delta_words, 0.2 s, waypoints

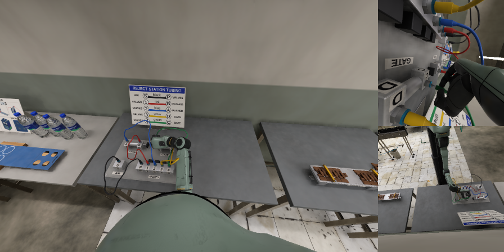R -221 719 530, -33 49 80, -93 -3 -37, 0, tips 23 42 128, 25 66 131, 8 55 75, -14 52 67. Base. Head -15 48. Camera 812, 0 74 67, 100 0 0

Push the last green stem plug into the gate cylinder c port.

R down 4 near 2t501510495i502489494m500500499r500499501 B500500500
